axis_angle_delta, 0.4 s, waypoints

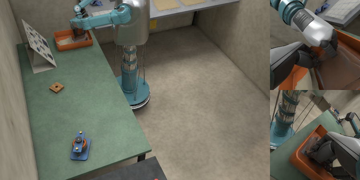R 448 -120 45, 1 1 -100, -43 90 0, 0, tips 14 33 124, 21 47 124, 4 50 126. L 516 -90 46, 0 1 -100, -43 90 0, 0, tips 17 -43 124, 22 -57 124, 4 -47 125. Base. Camera -96 1939 1512, 1 -68 -73, -100 -5 3

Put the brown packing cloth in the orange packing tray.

right position: 0.0 0.0 -0.5; gripper: 0.0; thumb: 0.9 5.0 -2.9; index: -0.5 -3.1 -2.1; middle: 0.2 -2.0 -1.3
left position: 0.0 0.0 -0.5; thumb: 0.5 -4.6 -3.2; index: -0.3 2.7 -1.5; middle: 0.2 1.7 -1.1
